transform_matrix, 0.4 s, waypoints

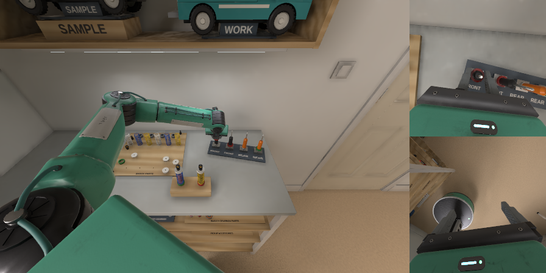R 413 -428 145, 0 0 -100, 0 -100 0, 110. L 719 317 89, 46 19 -87, 39 -92 0, 32. Base. Head 31 41. Camera 127 42 661, 64 38 -66, 51 -86 0
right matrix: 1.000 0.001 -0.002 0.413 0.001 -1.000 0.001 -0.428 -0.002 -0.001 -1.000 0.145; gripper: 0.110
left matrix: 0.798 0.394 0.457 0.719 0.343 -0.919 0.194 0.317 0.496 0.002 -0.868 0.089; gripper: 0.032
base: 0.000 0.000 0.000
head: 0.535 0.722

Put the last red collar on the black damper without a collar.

right matrix: 1.000 0.001 -0.001 0.414 0.001 -1.000 0.001 -0.429 -0.001 -0.001 -1.000 0.145
left matrix: 0.798 0.393 0.457 0.719 0.343 -0.919 0.193 0.316 0.496 0.002 -0.868 0.057; gripper: 0.001
head: 0.532 0.723
